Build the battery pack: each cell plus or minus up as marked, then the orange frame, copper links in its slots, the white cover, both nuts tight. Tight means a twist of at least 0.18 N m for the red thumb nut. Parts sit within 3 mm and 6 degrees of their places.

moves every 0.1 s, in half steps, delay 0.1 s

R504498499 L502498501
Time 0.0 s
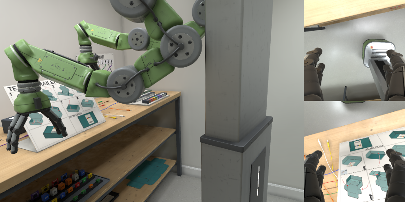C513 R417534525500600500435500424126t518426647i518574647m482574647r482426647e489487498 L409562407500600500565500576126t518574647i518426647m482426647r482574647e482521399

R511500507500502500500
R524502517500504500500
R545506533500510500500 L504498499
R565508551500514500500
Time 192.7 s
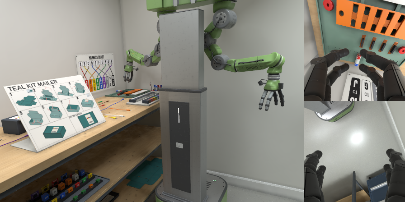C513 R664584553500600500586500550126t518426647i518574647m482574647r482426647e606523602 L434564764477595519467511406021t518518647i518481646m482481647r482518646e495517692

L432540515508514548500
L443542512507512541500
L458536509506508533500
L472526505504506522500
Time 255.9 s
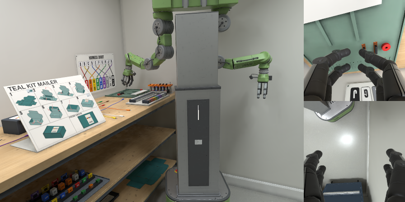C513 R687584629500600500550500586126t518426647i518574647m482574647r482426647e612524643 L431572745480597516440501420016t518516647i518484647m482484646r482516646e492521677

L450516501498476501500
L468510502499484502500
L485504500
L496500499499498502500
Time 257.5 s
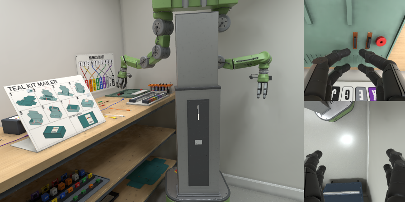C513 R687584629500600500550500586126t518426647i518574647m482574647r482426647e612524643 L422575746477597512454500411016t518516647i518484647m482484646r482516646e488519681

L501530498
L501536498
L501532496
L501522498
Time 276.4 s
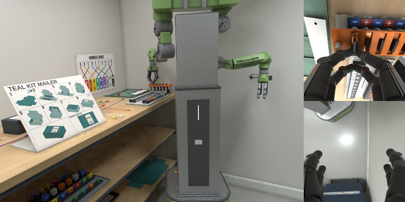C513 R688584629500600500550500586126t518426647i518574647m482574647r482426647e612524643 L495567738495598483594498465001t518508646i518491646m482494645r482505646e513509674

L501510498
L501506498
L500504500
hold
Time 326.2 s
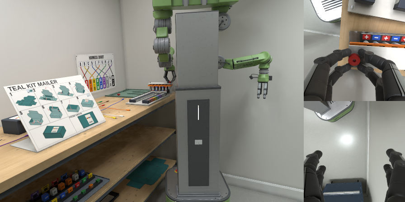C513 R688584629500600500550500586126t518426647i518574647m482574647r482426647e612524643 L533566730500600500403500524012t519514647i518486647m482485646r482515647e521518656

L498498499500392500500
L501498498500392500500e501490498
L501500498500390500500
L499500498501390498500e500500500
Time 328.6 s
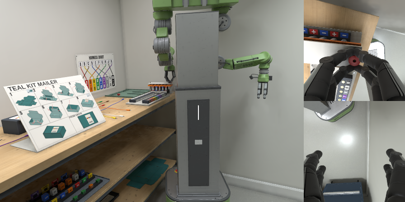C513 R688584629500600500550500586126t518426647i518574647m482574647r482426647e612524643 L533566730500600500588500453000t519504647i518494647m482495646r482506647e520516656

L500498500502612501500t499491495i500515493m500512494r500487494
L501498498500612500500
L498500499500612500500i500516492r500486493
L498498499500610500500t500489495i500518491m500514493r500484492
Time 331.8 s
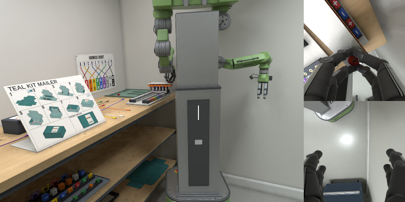C513 R688584629500600500550500586126t518426647i518574647m482574647r482426647e612523643 L534566730500600500585499552000t519503646i518492648m482499644r482509648e521529658

L496500499500396500500t500520501i500485499m500478503r500516499
L498498499500392500500t499518501i500483500m500477503r500520501
L498498499501392498500m500480502r500518501
L501500498501392498500m500492500r500507500
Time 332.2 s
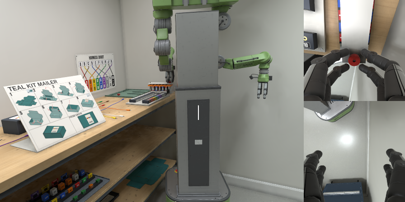C513 R688584629500600500550500586126t518426647i518574647m482574647r482426647e612523643 L533566730500600501516499599029t518523647i518478647m482477647r482523646e521524657

L501500498498394499500t500501500i500498500m500499500r500501500
L502500501498402499500
L507500504500438500500
L515500506
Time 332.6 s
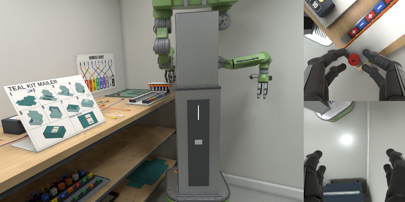C513 R688584629500600500550500586126t518426647i518574647m482574647r482426647e612523643 L534566731500600500451500587032t518524647i518476647m482475647r482524646e521520657

L516500509
L516498509
L511498505
hold
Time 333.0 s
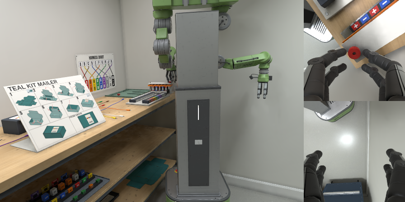C513 R688584629500600500550500586126t518426647i518574647m482574647r482426647e612523643 L538566733500600500451500587032t518524647i518476647m482476647r482524646e522520659

hold
Lt500497500i500503500m500503500r500498500
Lt500495500i500506500m500505500r500496500
Lt500495500m500505500r500496500
Lt500495500i500506500m500505500r500496500
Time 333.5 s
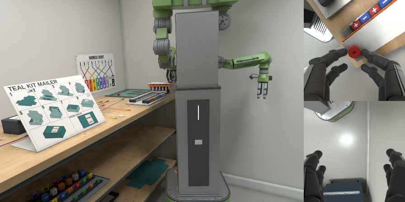C513 R688584629500600500550500586126t518426647i518574647m482574647r482426647e612523643 L538566733500600500451500587025t518520647i518479647m482479647r482522646e522520659

Lt500499500i500501500m500505500r500496501
Lm500505500r500496501
Lm500505500r500495500
Li500501499m500505500r500494500
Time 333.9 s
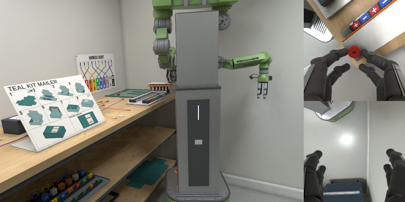C513 R688584629500600500550500586126t518426647i518574647m482574647r482426647e612523643 L538566733500600500451500587024t518520647i518480647m482485647r482517647e522520659

Lm500505500r500494500
Lm500505500r500494500
Lm500506500r500494500
Lm500506500r500494500
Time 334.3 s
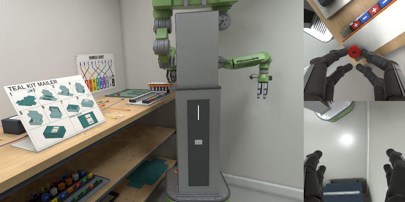C513 R688584629500600500550500586126t518426647i518574647m482574647r482426647e612523643 L538566733500600500451500587024t518520647i518480647m482491647r482510647e522520659

Lt500499499m500503499r500496499
Lt500487495i500518493m500516491r500484491
Lt500475489i500534483m500530480r500469479
Lt500468482i500544472m500539469r500461468
L499500498500502500500i500542473r500462470
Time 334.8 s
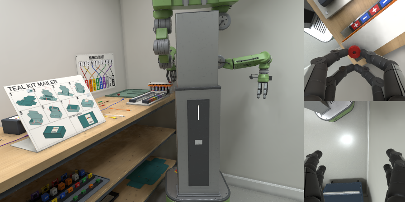C513 R688584629500600500550500586126t518426647i518574647m482574647r482426647e612523643 L538566733500600500451500587019t518517646i518482646m482495645r482505645e522520659

L501500496500514500500t500469483i500543473m500538471
L502498494500528500500
L502498492500534500500
L500498492500536500500
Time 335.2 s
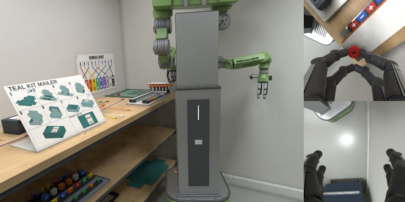C513 R688584629500600500550500586126t518426647i518574647m482574647r482426647e612523643 L538566732500600500463500593018t519516646i518482646m482495645r482505645e522520659

L500498492500536500500
L500498492500536500500e499512498
L500498492502536501500
L498498491502536501500
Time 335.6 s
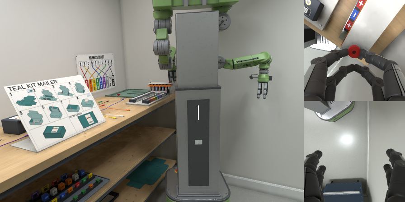C513 R688584629500600500550500586126t518426647i518574647m482574647r482426647e612524643 L539566731500600500492500600018t519516646i518482646m482495645r482505645e522523658

L494498492500536500500
L493498494500534500500
L495498495500520500500t499472485i500540476m500535474r500465474
Li501541475m500536473r500464473
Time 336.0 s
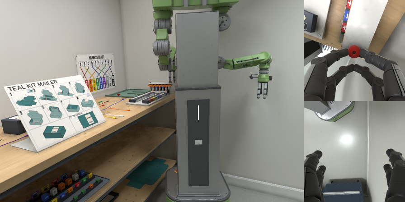C513 R688584629500600500550500586126t518426647i518574647m482574647r482426647e612524643 L538566730501600500514500599018t519516646i518482646m482495645r482505645e521524657

Lt499470483i501542473m500537471r500462471
hold
L499500498500504500500
L497498495500516500500
L497498495500524500500
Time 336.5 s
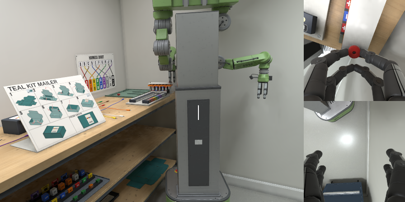C513 R688584629500600500550500586126t518426647i518574647m482574647r482426647e612524643 L538566730501600500516500599018t519516646i518482646m482495645r482505645e521524657

L497500495500518500500
hold
hold
L497498495500514500500
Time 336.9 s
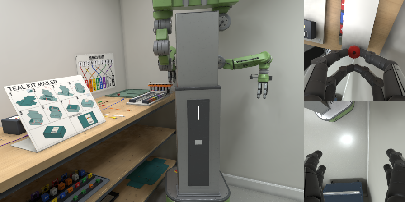C513 R688584629500600500550500586126t518426647i518574647m482574647r482426647e612524643 L538566729501600500526500597018t519516646i518482646m482495645r482505645e521524657

L497498495500526500500
L497498495502520501500
hold
hold
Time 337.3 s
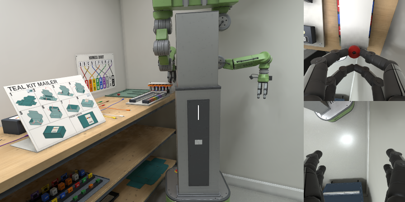C513 R688584629500600500550500586126t518426647i518574647m482574647r482426647e612524643 L538566729501600501537499593018t519516646i518482646m482495645r482505645e521525656

Lt499477489i501534482m500530480r500470480
Lt500492497i500513496m500511495r500489495
L499498498500502500500t500501500i500500501m500499500r500501500
Lt500501500i500499500
L498500499t500501500i500498500m500499500r500501500
Lt500501499i500498499m500499499r500501499
Lt500505500i500495500m500493500r500507500
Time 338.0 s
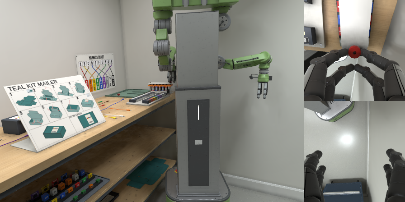C513 R688584629500600500550500586126t518426647i518574647m482574647r482426647e612524643 L538566728500600500538499593023t519519646i518480647m482493645r482507646e521525656

Lt499508500i500493500m500485501r500515501
Lt499506500i500495500m500485501
Lt499502500i500498500m500489501r500511501
L499498498t500497500i500503500r500505500
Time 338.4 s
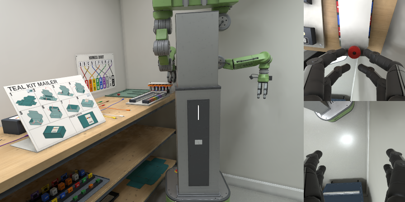C513 R688584629500600500550500586126t518426647i518574647m482574647r482426647e612524643 L538566729500600500538499593036t519526646i518474646m482480646r482520646e521525656

L498488499i500503500r500502500
L493478502500498500500t500499500i500502500m500501500r500499500
L476468512500490500500t500499500i500504499m500504499r500496499
L452464524500480500500t500490497i500515495m500516495r500484495
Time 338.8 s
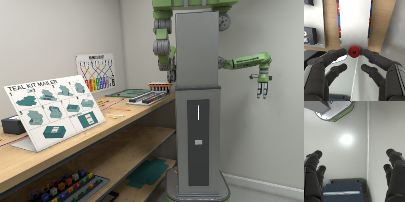C513 R688584629500600500550500586126t518426647i518574647m482574647r482426647e612524643 L537564729500600501537499593031t519524646i518476646m482477646r482523646e521524657

L423468541500468500500t500496500i500503500m500502500r500498500
L397476553500460500500t500498500i500504500m500503500r500496500
L383484557500454500500t500490497i500515495m500514495r500485495
L379492556499450502500t500501501i500499501m500498501r500502501
